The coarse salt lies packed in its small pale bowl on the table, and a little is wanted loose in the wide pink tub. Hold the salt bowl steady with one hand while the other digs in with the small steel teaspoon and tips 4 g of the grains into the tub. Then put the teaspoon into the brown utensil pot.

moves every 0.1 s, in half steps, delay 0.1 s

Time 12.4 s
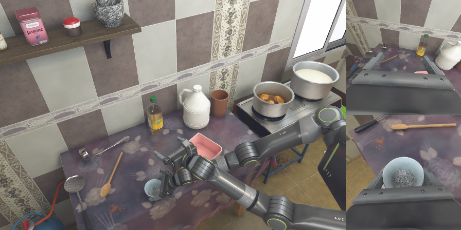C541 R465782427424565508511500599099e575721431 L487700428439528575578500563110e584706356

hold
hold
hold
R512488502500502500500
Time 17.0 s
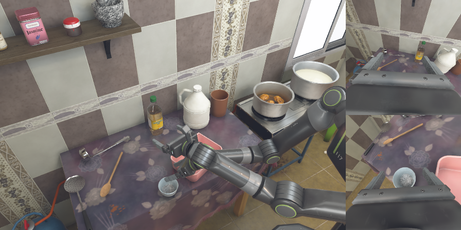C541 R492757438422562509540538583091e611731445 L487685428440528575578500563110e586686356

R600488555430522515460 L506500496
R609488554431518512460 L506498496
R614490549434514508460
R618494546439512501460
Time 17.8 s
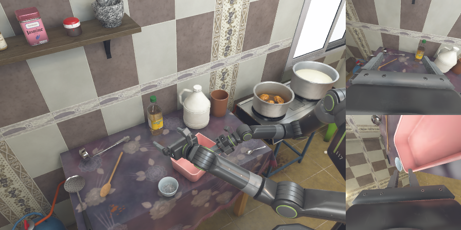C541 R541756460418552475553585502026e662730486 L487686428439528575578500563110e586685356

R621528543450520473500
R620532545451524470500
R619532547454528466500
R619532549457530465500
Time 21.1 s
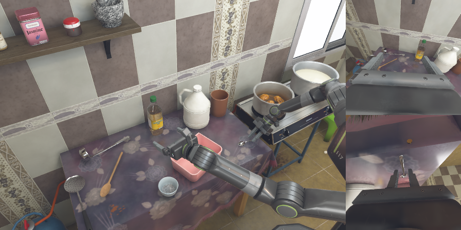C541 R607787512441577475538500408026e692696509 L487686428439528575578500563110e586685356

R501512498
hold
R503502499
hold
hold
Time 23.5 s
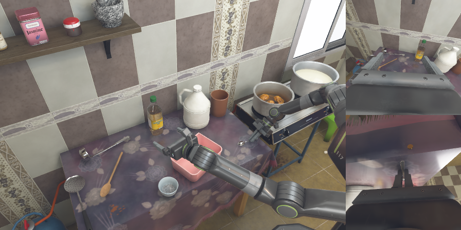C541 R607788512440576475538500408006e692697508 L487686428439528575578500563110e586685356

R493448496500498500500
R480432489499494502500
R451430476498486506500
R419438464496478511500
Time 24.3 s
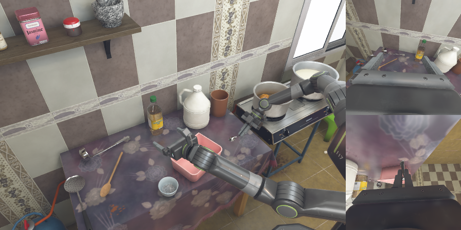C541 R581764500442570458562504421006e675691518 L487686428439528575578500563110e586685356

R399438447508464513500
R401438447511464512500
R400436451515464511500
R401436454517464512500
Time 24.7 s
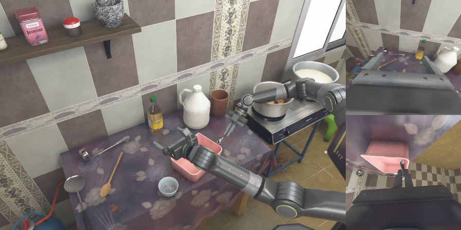C541 R558751489449568447580515442006e655699515 L487686428439528575578500563110e586686356

R400436457520468511500
R400434457522472509500
R400432459525474508500
R402430460525476506500
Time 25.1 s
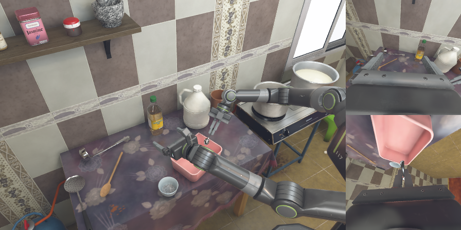C541 R535737480457573447590529467006e628705507 L487686428439528575578500563110e586686356

R407426457524480504500
R411422457525484502500
R414418454525486502500
R419416451523488499500
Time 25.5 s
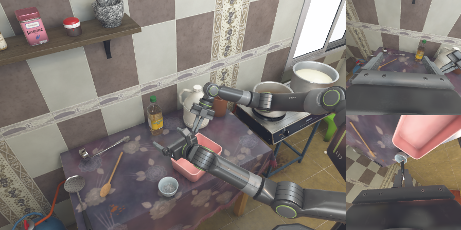C541 R514721470463582455593535487006e600700492 L487686428439528575578500563110e586686356

R427412447522490497500
R434406443522490497500
R441404441524490497500
R448402439525492495500
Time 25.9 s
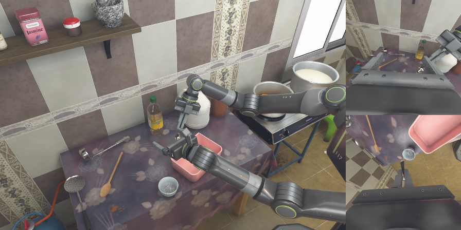C541 R497702459469589467594533501006e578684473 L487686428439528575578500563110e586686356

R456400440527494494500
R463402444529496495500
R476420457525496495500
R488444471518496497500
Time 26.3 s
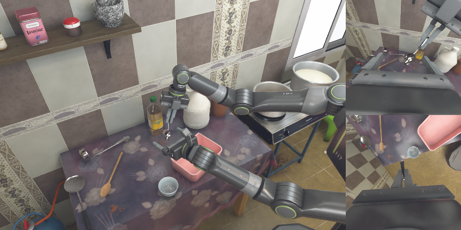C541 R487682446475595485596527512006e566661454 L487686428439528575578500563110e586686356

R498472487509498499500
hold
R504500499
hold
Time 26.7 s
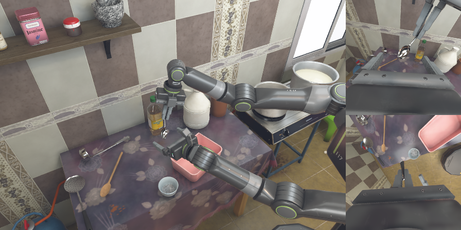C541 R486677444476597490596525515006e565656450 L487686428439528575578500563110e586686356

hold
R506500494 L506500494
R506508496e499500496 L506508496e494500498
R507518498e499508496 L508518496e494510498
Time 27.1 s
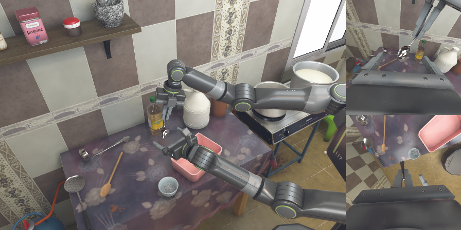C541 R486677444476597490596525515006e565657450 L487687428439528575578500563110e586687356

R504526499e499516496 L505524497e494518498
R504532499e499522496 L505530497e494524498
R505538497e499530496 L505538497e494530498
R507542498e499536496 L508542496e496534499
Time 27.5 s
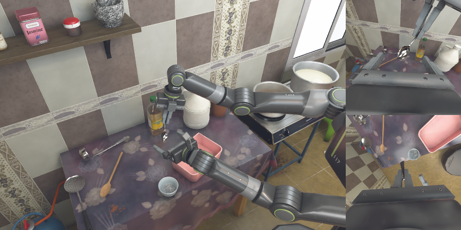C541 R486684444476597490596525515006e565665450 L487694428439528575578500563110e586694356

R508550496e499542496 L508548496e496534499
R506544496e499536496 L507544498e496530499
R505536497e499528496 L507538498e494528498
R505534497e499526496 L505534497e494528498
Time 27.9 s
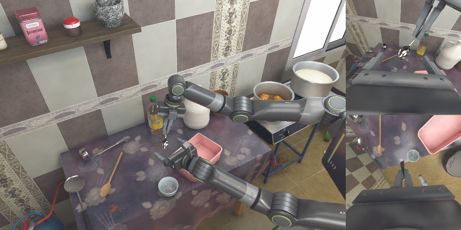C541 R486695444476597490596525514006e565675451 L487704428439528575578500563110e586704356

R505538497e499530496 L505536497e494530498
R505540497e499532496 L505538497e494532498
R505540497e499532496 L506538496e494534498
R505538497e499532496 L506538496e496534499
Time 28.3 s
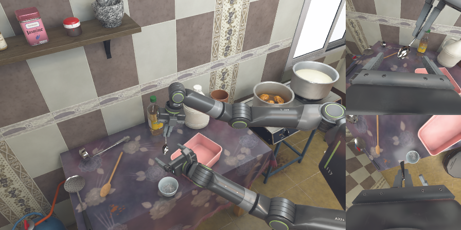C541 R486704444476597490596525514006e565684450 L487714428439528575578500563110e586713356

R507540498e499534496 L507542498e496534499
R507542498e499534496 L507542498e496532499
R505536497e499528496 L507534498e494530498
R505536497e499528496 L505536497e494530498
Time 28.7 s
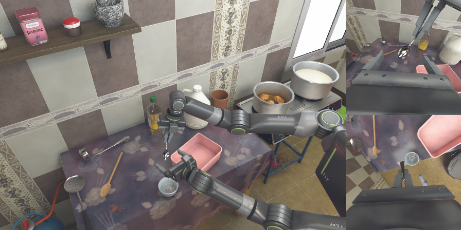C541 R486714444476597490596525514006e565693450 L487723428439528575578500563110e586722356

R505540497e499534496 L505540497e494532498
R505540497e499534496 L506538496e494534498
R505540497e499532496 L505538497e496534499
R505540497e499534496 L505540497e496534499
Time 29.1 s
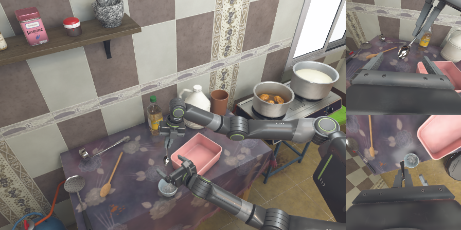C541 R486723444476597490596525514006e565703450 L487732428439528575578500563110e586732356

R505540497e499534496 L507540498e496534499
R505540497e499532496 L505538497e496532499
R505540497e499534496 L505538497e496532499
R504538499e499532496 L505538497e496534499
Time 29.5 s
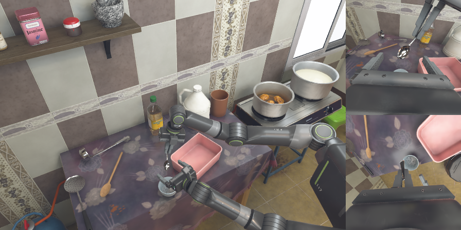C541 R486732444476597490596525514006e565712450 L487742428439528575578500563110e586741356

R504538499e499534496 L505540497e496534499
R505540497e499534496 L505540497e496534499
R505542497e499536496 L505540497e496534499
R505540497e499536496 L505540497e496534499
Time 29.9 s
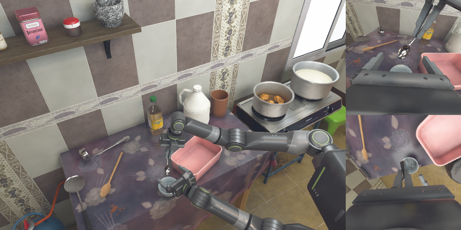C541 R486742444476597490596525514006e565722450 L487751428439528575578500563110e586750356

R504540499e499534496 L505538497e496534499
R504538499e499534496 L505536497e496536499
R505534497e499530496 L505534497e496534499
R505528497e497524495 L505528497e494530498
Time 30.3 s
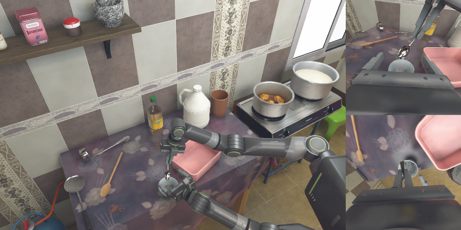C541 R486751444476597490596525514006e565731450 L487760428439528575578500563110e586760356

R505520497e499516496 L505518497e496520499
R505512497 L505512497e496508499
hold
hold
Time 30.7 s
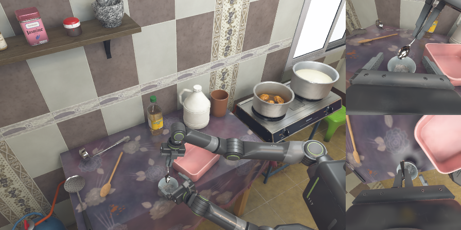C541 R486755444476597490596525514006e565734450 L487765428439528575578500563110e586764356

R504500499
hold
hold
L503508499
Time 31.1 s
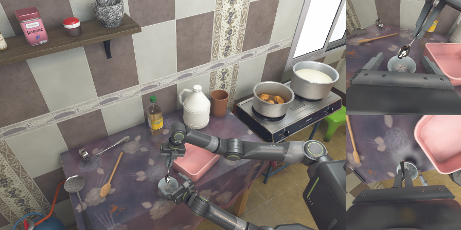C541 R486755444476597490596525514006e565734450 L487765428439528575578500563110e586764356

L499518502
L496532505
L496546507
L498550506
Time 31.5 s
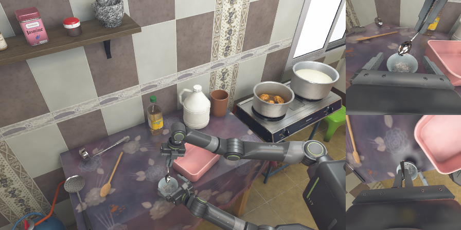C541 R486755444476597490596525514006e565734450 L485772430440528575578500563110e585761357

L501544503502500501500
L504532499
L506520494500500500500
L508508494
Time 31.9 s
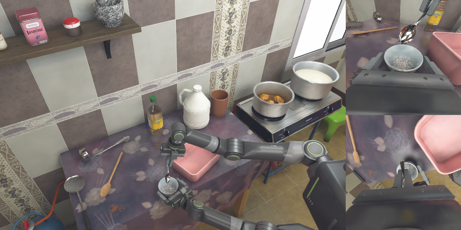C541 R486755444476597490596525514006e565734450 L484781430440527575578500563110e584756358

L510500495
R505498497
L510496495500500500479
hold
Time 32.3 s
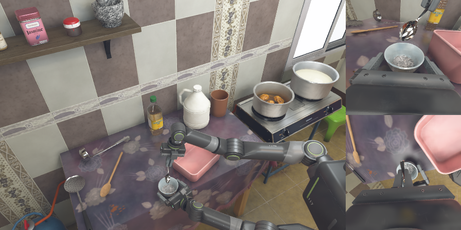C541 R486755444476597490596525514006e565734450 L484781430440527575578500563110e584756358

hold
hold
hold
hold
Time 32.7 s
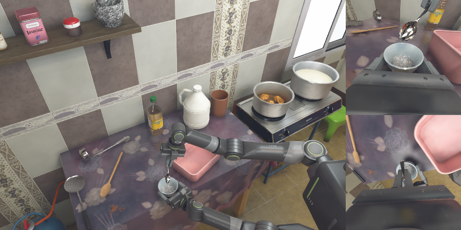C541 R486755444476597490596525514006e565734450 L484781430440527575578500563095e584756358

L509496497500500500492
hold
hold
hold
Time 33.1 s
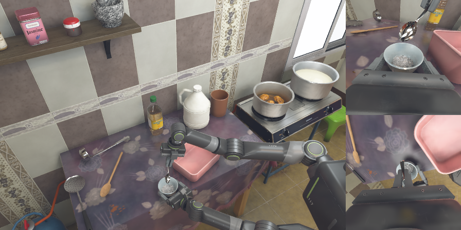C541 R486755444476597490596525514006e565734450 L484781431440527575578500563095e583755358

hold
R508500501506510496500
R514502502509520490500
R520504502515528486500
R523506505521534481500
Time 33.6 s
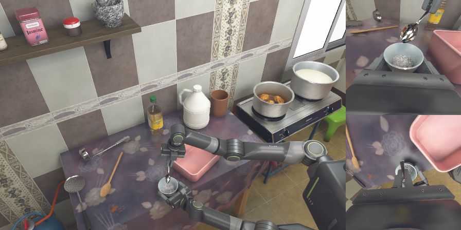C541 R488756445482598499598518503006e565732447 L484781431440527575578500563095e583755358

R522512505523534482500
R518516502526530485500
R514528496528516490500
R509538492531502495500
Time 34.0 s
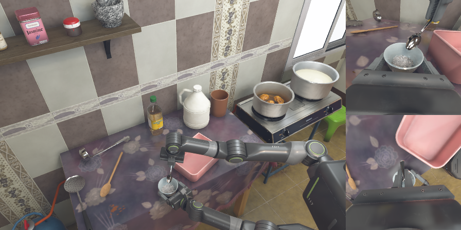C541 R490760445495598521599508485006e564725438 L484781431440527575578500563095e583755358

R504542493523498499500
R504536493511496499500
R504530495500492500500
R506522494492488499500
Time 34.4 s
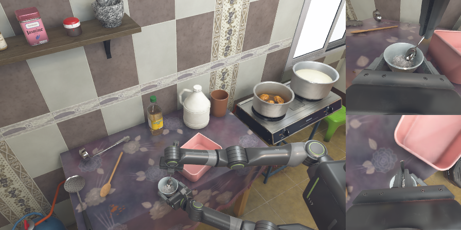C541 R489768444496595531599509488006e564729434 L484781431440527575578500563095e583755358

R511518493482494498500
R513514492473502498500
R516510488470510497500
R517508487470516495500
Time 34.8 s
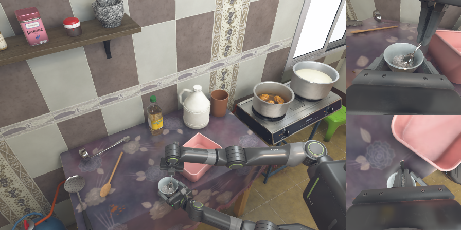C541 R490773442497599513599504487006e564732439 L484781431440527575578500563094e583755358

R519504487470518497500
R521500492472520497500
R521498498470526495500
R520488502469530492500
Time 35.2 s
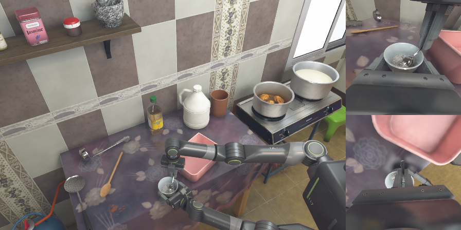C541 R493773441501600491596496471006e565733445 L484781431440527575578500563095e583755358

R520484509467532492500
R521478513463532492500
R522472517459526495500
R518464523458522499500
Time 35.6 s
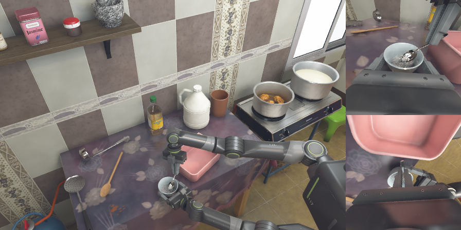C541 R495769444502593463586480453006e566734456 L484781431440527575578500563094e583755358

R520462530459518504500
R526466538463512509500
R542478553477510507500
R559488565491512503500
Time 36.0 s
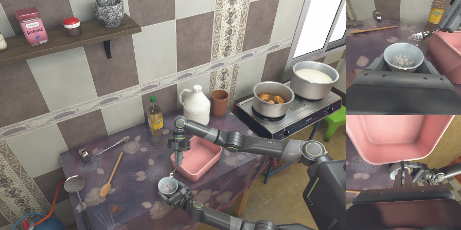C541 R501762454493581441582471450006e572743472 L484781431440527575578500563095e583755358

R568494568497512501500
R572496571497510501500
R571496573497510501500
R570496575498512499500
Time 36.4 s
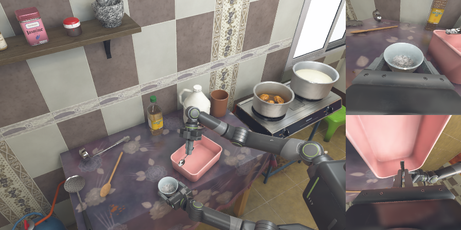C541 R515762470486580441577471443006e586753492 L484781431440527575578500563095e583756358

R570496575498512499500
R565496571501508503500
R552498561512500508500
R534498545522490516500 L508496494
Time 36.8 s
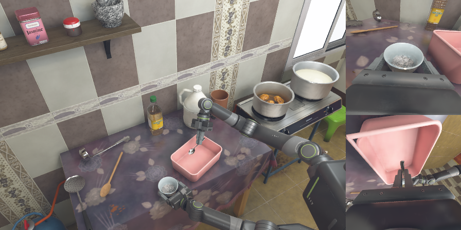C541 R529761486481581444575475438006e602753507 L484781431440527575578500563095e583756358

R512500527538478525500
R493500515551468531500
R483498507554462536500
R482500505550460539500
